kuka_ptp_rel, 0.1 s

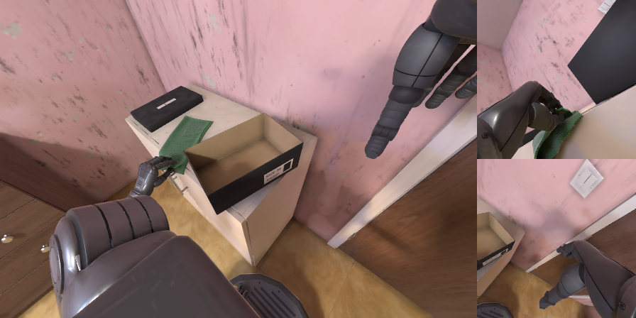R joints 141 10 -79 104 -83 100 -86, 364 52 344, 0 0 -100, 100 0 0, 96, tips 15 -12 123, 21 106 124, 4 106 125, -13 107 122, -28 104 102. L joints -32 -1 63 110 151 -46 -109, 215 536 28, 91 23 -35, -34 -9 -94, 1, tips 15 -36 125, 21 -54 126, 4 -51 125, -12 -49 122, -28 -49 109. Torso joints 186. Camera 128 59 484, 42 50 -76, 68 -72 -11

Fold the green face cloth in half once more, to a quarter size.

R: PTP_REL {A1 0.05, A2 0.00, A3 0.03, A4 -0.04, A5 0.03, A6 0.03, A7 -0.03}
L: PTP_REL {A1 0.31, A2 1.15, A3 0.96, A4 1.44, A5 -2.58, A6 2.28, A7 3.67}
L: GRIP(0.0)
L: SET_thumb({thumb_x -0.1, thumb_y -1.2, thumb_z 0.3})
L: SET_index({index_x 0.1, index_y 1.8, index_z -0.2})
